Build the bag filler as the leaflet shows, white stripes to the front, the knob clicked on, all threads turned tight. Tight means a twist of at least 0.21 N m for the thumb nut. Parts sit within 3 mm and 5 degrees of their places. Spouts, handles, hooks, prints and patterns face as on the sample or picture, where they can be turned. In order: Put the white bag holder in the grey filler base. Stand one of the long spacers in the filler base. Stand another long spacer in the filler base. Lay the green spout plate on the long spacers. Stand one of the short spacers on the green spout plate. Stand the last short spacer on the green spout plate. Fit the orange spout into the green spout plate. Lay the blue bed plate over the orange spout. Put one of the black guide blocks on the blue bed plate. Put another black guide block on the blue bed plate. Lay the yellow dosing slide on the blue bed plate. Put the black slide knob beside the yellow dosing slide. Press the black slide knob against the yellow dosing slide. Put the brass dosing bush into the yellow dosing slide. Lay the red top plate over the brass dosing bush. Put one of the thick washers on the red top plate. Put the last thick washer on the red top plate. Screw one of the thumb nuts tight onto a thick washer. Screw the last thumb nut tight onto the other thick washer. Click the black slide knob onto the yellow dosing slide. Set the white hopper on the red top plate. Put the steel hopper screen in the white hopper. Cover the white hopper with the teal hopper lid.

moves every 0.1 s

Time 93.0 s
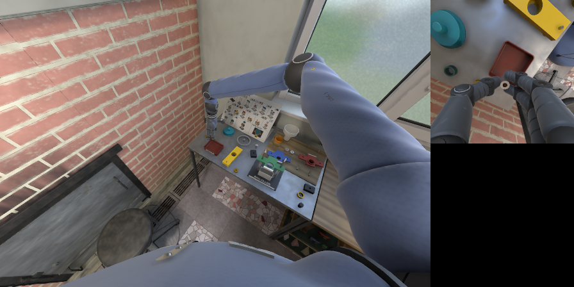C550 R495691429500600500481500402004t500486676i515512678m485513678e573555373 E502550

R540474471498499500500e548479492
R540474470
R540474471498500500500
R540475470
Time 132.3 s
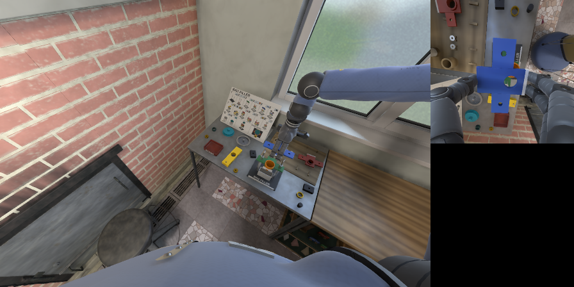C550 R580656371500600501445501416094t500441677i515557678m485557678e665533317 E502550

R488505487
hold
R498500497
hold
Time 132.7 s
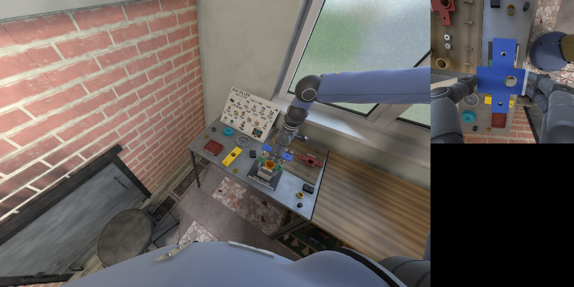C550 R578657369500600500445500416094t500441677i515557678m485557678e664534318 E502550

R498498499
hold
hold
hold
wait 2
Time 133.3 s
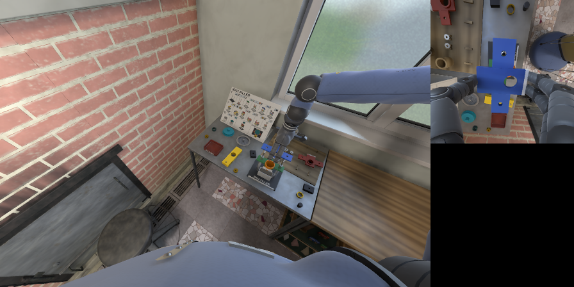C550 R578657369500600500445500416094t500441677i515557678m485557678e664534318 E502550

R498504499
R498508499
R498509499
R498506500
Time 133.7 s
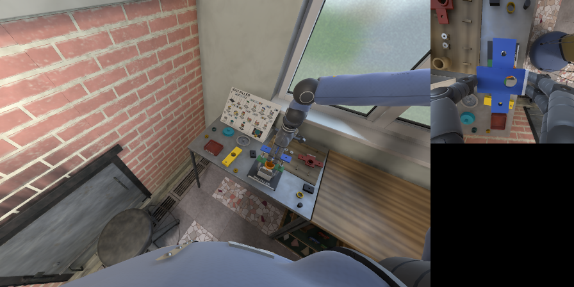C550 R578661369500600500445500416094t500441677i515557678m485557678e664535319 E502550

R499505499e499502501
R499504499
hold
hold
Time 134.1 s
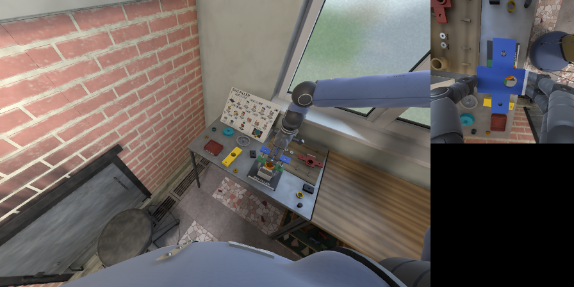C550 R578663369500600500445500416094t500441677i515557678m485557678e663536320 E502550

hold
R499503499
R499508499
R499509499
R499508499
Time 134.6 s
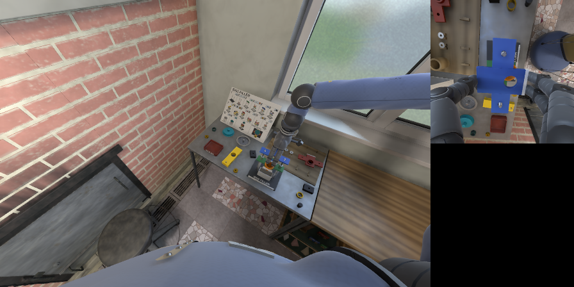C550 R578666369500600500445500416094t500441677i515557678m485557678e663538320 E502550

R499507499
R498504499
R498501499
hold
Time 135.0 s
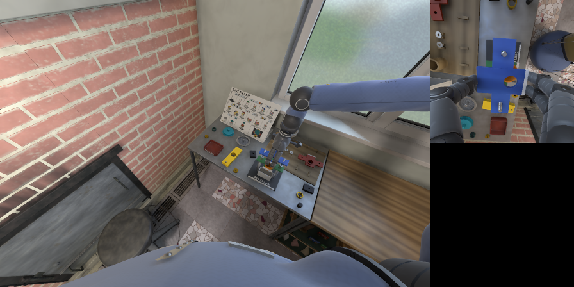C550 R578669369500600500445500416094t500441677i515557678m485557678e663539321 E502550

hold
hold
R499504498
R499510498
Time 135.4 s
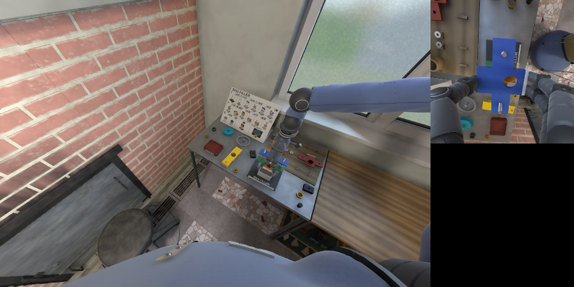C550 R578669369500600500445500416094t500441677i515557678m485557678e663540321 E502550

R499514499
R499514500
R499511500e497506503
R499507498
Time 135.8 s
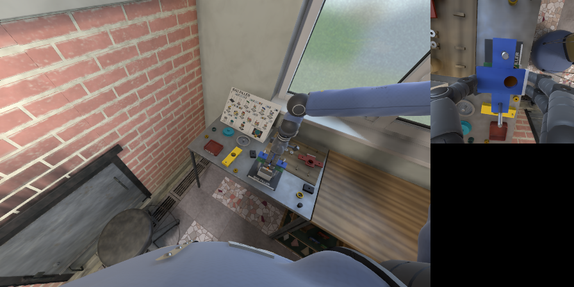C550 R578676369500600500445500416094t500441677i515557678m485557678e662543322 E502550

R499502498
hold
hold
R499499499t500517499i500486499m500487499
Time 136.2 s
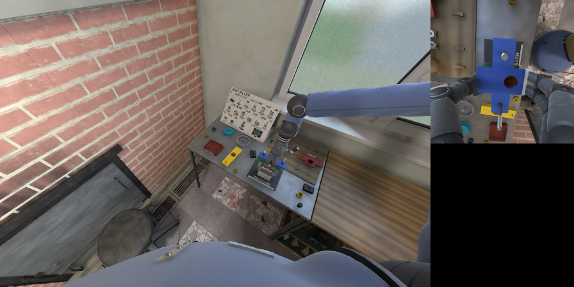C550 R578676369500600500445500416094t500441677i515557678m485557678e662543322 E502550

Rt500499500i500500501m500499500
Rt500499500i500501500m500501500
Rt500498500i500503500m500503500
Rt500497500i500503500m500504500
Rt500497500i500504500m500505500
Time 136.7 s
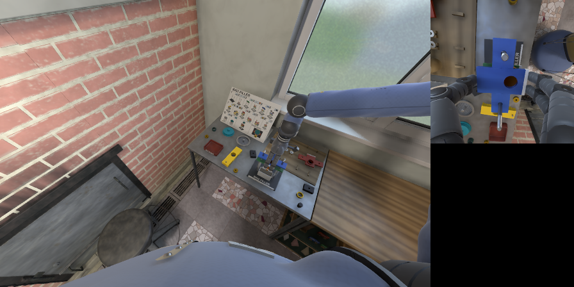C550 R578677369500600500445500416100t500437676i515560678m485560678e662543322 E502550

Rm500503500
Rt500499500
hold
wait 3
R498492499
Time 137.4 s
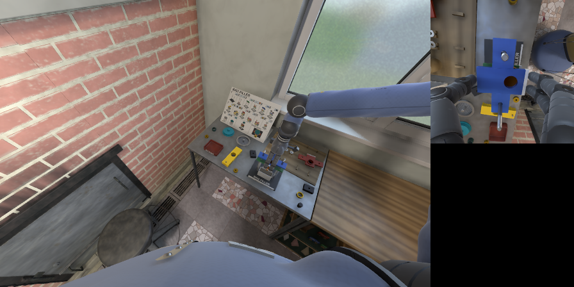C550 R578677369500600500445500416105t500435677i515562678m485562678e662543322 E502550

R499484499t500506500i500496500m500496500
R500473499t500514500i500488500m500488500
R504465497m500488500
R513461493t500508500i500488500m500488500e515481478
